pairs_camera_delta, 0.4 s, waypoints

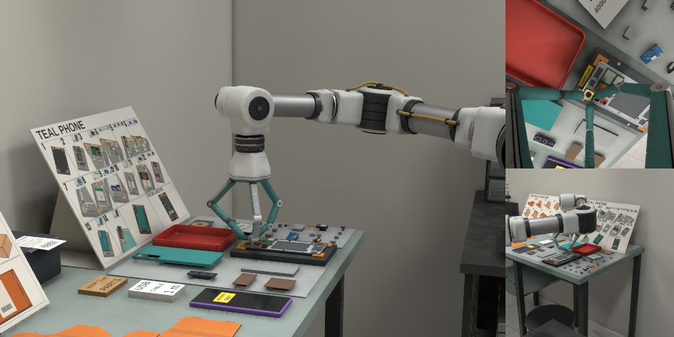R -7 163 1594, 0 98 19, 95 6 -31, 21, tips 0 -17 168, 15 8 168, -14 8 168. Base. Camera 476, 0 -98 -19

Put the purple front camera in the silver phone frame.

position x=+14 y=-2 z=+12 rotation rx=-0.1 ry=-12.8 rz=-2.5 grip=-8 thumb thumb_x=+0 thumb_y=+5 thumb_z=-3 index index_x=-5 index_y=-2 index_z=-3 middle middle_x=+6 middle_y=-3 middle_z=-3
